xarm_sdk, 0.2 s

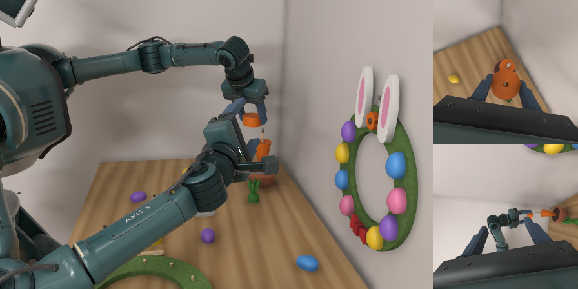R 533 -168 1089, 47 85 22, 35 5 -94, 78. L 612 134 1015, 33 37 -87, 75 -66 0, 55. Base. Camera 384 -919 1317, 11 94 -33, 99 -12 0
right.set_servo_cartesian([533.1, -168.4, 1088.6, -76.9, -16.1, -32.6])
right.set_gripper_position(604)
left.set_servo_cartesian([611.5, 133.9, 1014.6, 179.8, -30.0, 48.5])
left.set_gripper_position(422)
base.move(0.0, 0.0, 0.0)

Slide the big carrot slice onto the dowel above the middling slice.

left.set_servo_cartesian([619.8, 142.8, 1012.9, 179.8, -30.0, 48.5])
left.set_gripper_position(387)
base.move(0.0, -0.1, 0.0)
